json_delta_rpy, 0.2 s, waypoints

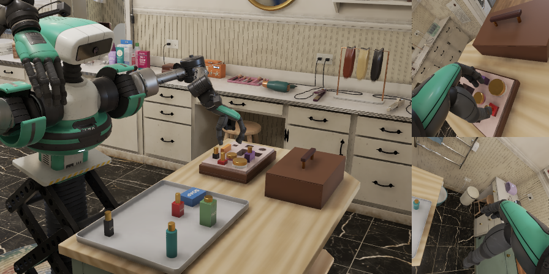R 464 -354 429, 0 0 -100, 98 -21 0, 96, tips 15 -12 123, 21 106 124, 4 106 125, -13 107 122, -28 104 102. L 451 337 138, 0 1 -100, -48 -88 -1, 51, tips 15 -14 124, 24 -80 125, 6 -80 126, -10 -40 64, -21 -39 58. Base. Camera 1370 -953 691, -59 74 -32, 78 63 1

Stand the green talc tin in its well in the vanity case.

{"right": {"position": {"x": 0.0, "y": -0.1, "z": 0.3}}, "left": {"position": {"x": 23.9, "y": -50.2, "z": 13.6}, "rotation": {"roll": -0.5, "pitch": 0.1, "yaw": -8.0}, "grip": 0.54, "thumb": {"thumb_x": 0.1, "thumb_y": 0.4, "thumb_z": 0.0}, "index": {"index_x": 0.0, "index_y": -0.3, "index_z": 0.0}, "middle": {"middle_x": 0.0, "middle_y": -0.2, "middle_z": 0.0}, "ring": {"ring_x": 0.0, "ring_y": -1.0, "ring_z": 2.0}, "little": {"little_x": -0.1, "little_y": 0.0, "little_z": 0.8}}, "base": {"forward": 0.0, "left": -0.1, "turn_left": 0.0}}
